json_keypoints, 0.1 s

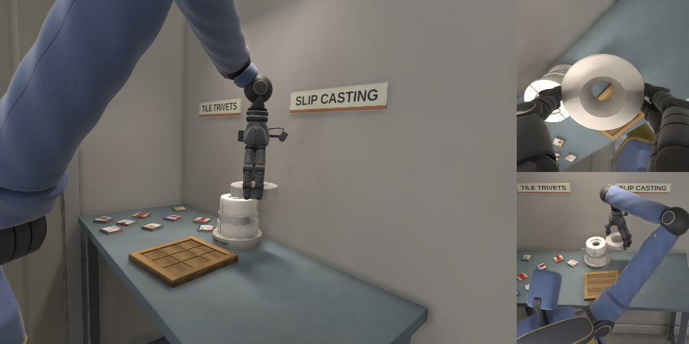R 521 -555 206, 0 0 -100, -94 -33 0, 123, tips 0 -74 177, 15 71 178, -15 72 179. Base. Camera -226 -849 344, 93 35 -12, 36 -93 5
{"arm": {"points": [520.4, -554.3, 326.3, 588.0, -531.2, 206.4, 453.5, -578.6, 206.3], "thumb": [0.0, -73.6, 177.2], "index": [15.2, 71.3, 178.3], "middle": [-15.2, 71.6, 178.6]}, "base": [0.0, 0.0, 0.000]}

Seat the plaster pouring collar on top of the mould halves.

{"arm": {"points": [556.4, -511.9, 337.8, 616.4, -490.3, 217.7, 496.0, -532.8, 217.8], "thumb": [0.0, -50.2, 178.5], "index": [15.2, 52.4, 180.3], "middle": [-15.2, 53.8, 179.9]}, "base": [-0.1, 0.1, 0.000]}
